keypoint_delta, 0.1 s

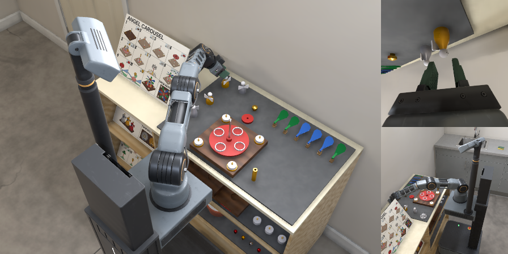R 128 1317 1473, 61 77 21, -33 0 94, 33. Base. Camera 1421, -2 76 65, 100 2 0

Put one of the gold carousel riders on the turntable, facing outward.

R502503501 B500500500
